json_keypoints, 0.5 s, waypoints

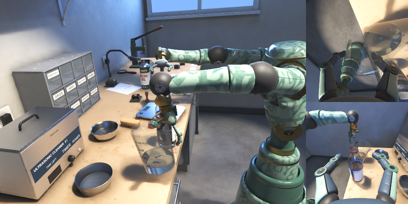R 516 155 277, -17 98 -12, 98 18 0, 52, tips 0 -32 96, 0 31 97. L 425 444 149, -13 8 -99, 86 -49 -15, 40, tips 0 29 96, 0 -22 96. Camera 312 976 519, 26 -88 -41, -96 -25 -7
{"right": {"points": [536.6, 37.8, 291.6, 480.1, 148.7, 277.0, 551.1, 161.4, 276.9], "thumb": [0.0, -31.8, 96.2], "index": [0.0, 31.2, 96.6]}, "left": {"points": [440.3, 434.6, 268.0, 450.5, 428.9, 144.9, 399.4, 458.3, 153.8], "thumb": [0.0, 28.8, 95.5], "index": [0.0, -21.7, 95.6]}}

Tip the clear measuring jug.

{"right": {"points": [536.4, 37.6, 291.9, 479.9, 148.5, 277.2, 551.0, 161.2, 277.2], "thumb": [0.0, -31.8, 96.9], "index": [0.0, 31.1, 96.8]}, "left": {"points": [443.0, 442.8, 255.5, 459.5, 437.8, 134.7, 416.4, 449.3, 136.6], "thumb": [0.0, -10.2, 76.7], "index": [0.0, 22.2, 62.5]}}
